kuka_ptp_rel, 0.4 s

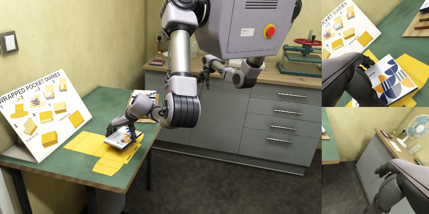R joints 15 -3 82 -3 -60 1, 573 -246 946, 0 0 -100, 100 0 0, 96, tips 15 -12 123, 26 105 124, 5 106 125, -16 106 122, -40 102 103. L joints -47 13 115 -27 -46 67, 202 381 902, 1 0 -100, -77 -64 0, 96, tips 15 11 123, 26 -107 123, 5 -107 124, -16 -107 121, -39 -99 105. Torso joints 635. Base. Camera -738 595 1518, 83 -34 -44, -37 -93 3

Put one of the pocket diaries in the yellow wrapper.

L: PTP_REL {A1 -1.27, A2 0.37, A3 -4.90, A4 -5.17, A5 0.04, A6 12.62}
L: GRIP(87.4)
